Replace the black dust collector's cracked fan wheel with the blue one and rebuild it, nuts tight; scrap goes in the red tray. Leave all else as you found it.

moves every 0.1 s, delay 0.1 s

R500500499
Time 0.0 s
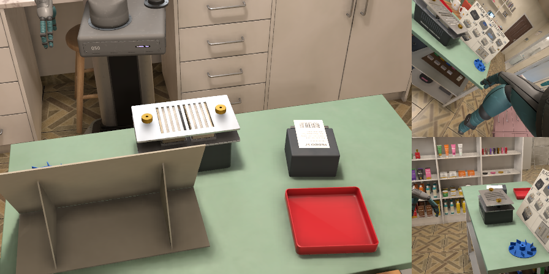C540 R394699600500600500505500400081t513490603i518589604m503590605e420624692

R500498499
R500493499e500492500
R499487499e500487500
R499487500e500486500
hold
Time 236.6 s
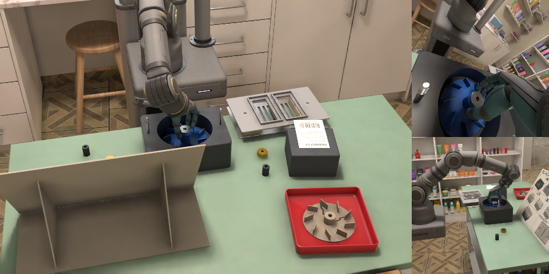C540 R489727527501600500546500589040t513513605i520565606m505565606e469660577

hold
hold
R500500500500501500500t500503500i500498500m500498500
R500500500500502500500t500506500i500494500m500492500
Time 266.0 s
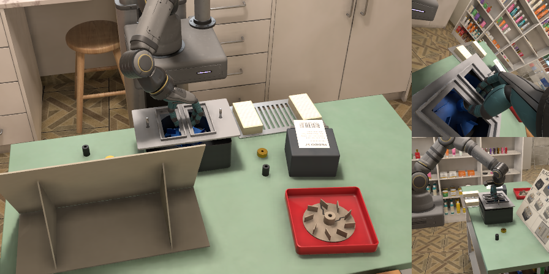C540 R489722527502600496598499518026t512519604i520558605m505558605e486637586

hold
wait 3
Rt501513497i499493499m499493498
R500498500t500499500i500499500m500499500
R500494500i500501500m500501500
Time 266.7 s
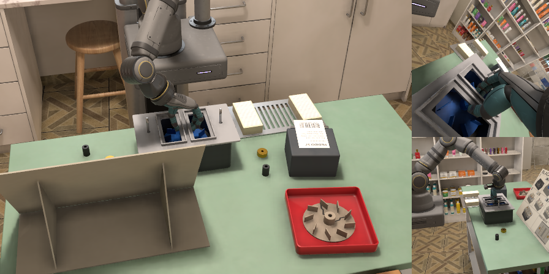C540 R490725527502600496598499518026t513519604i520558605m506558605e486638584

R499488500t500499500i500502500m500502500e502496505
R499479500t500499500i500503500m500502500e501493508
R501471501t500498500i500503500m500503500e500490512
R507460506t500493500i500508500m500508500e499483520
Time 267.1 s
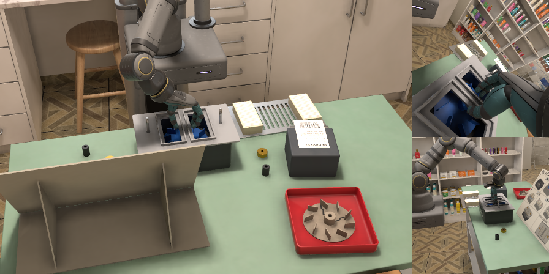C540 R489722527502600496598499518031t513517605i520560606m505560606e486637586

R516452512501500500500t500489500i500512500m500512500
R529453523t500485500i500516500m500516500
R540460532501499500500t500483500i500517500m500517500
R549473538502499501500t500484499i500516499m500517500
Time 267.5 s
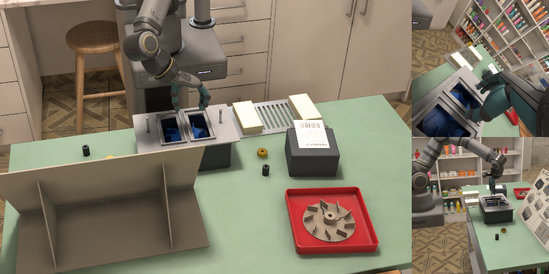C540 R494708530501600496598499517053t513507605i520572606m505572606e486631594

R553486542m500512499
R555499543m500506499
R554510543502499500500
R552522541
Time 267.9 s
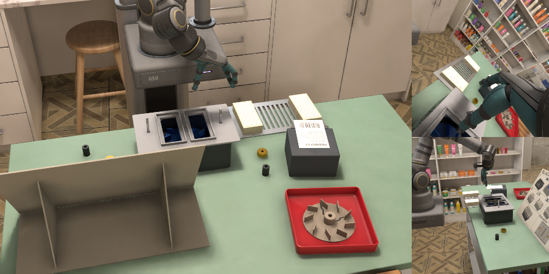C540 R510702543500600498598500518081t513491604i520587605m506588605e484624607

R548533538
R541544532501499500500
R533553526e528511493
R523558518501499500500
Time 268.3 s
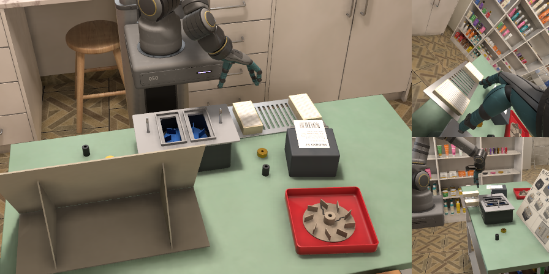C540 R526711555500600499598500519081t513491604i520587605m506588605e485623611

R514557512501499500500
R506545506
R501532502
R500519501
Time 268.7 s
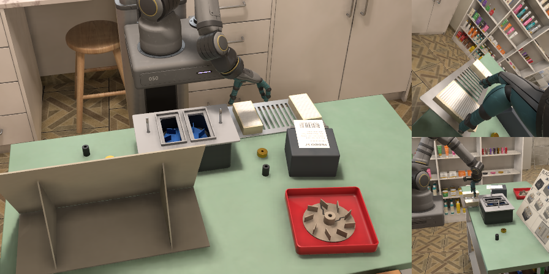C540 R533729560500600500598500520081t513491604i520587605m506588605e495628606

R499511500
hold
hold
hold
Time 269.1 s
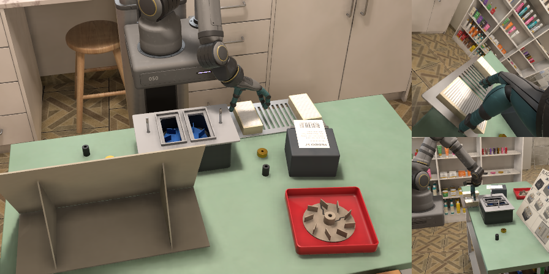C540 R533734560500600500598500520081t513491604i520587605m506588605e497630604

hold
R499509498t500508501i500495500m500494500
R498518496t500514501i500490500m500489500
R498521496t500514501i500490500m500488500
R499518497t500510500m500488500
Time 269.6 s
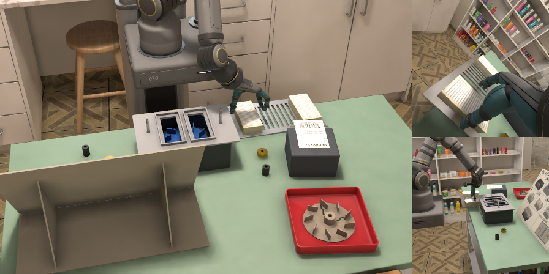C540 R532736560500600500598500520072t513497605i520581607m505583605e498631603

R499512499t500508500i500493499m500489500
Rt500504500i500497500m500495500
R499503500t500499500i500496500m500501500
Rt500503500i500501500m500499500
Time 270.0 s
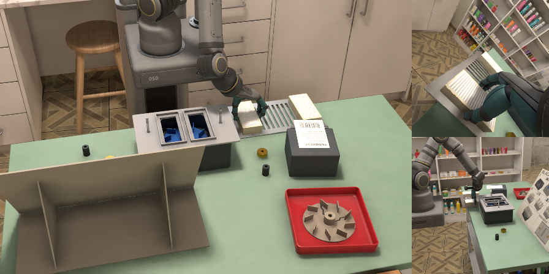C540 R532741559500600500598500520053t513507605i520573606m505572605e500634600

Rt500509500i500498500m500495500
Rt500514499i500495500m500493499
Rt501514499i499494500m500493499
Ri499494500m500493499
Rm500492499
Ri500494500
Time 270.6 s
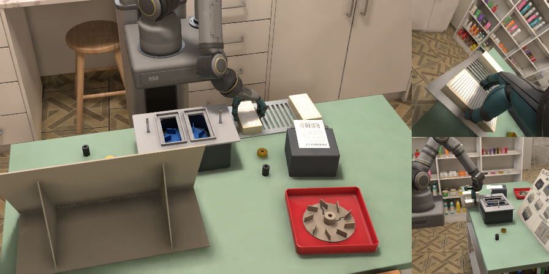C540 R532741559500600500598500520051t513508605i520572606m506572605e500634600

R500498499
R500496499
R499483499
R497463498
R494444496e476476525
R489434493
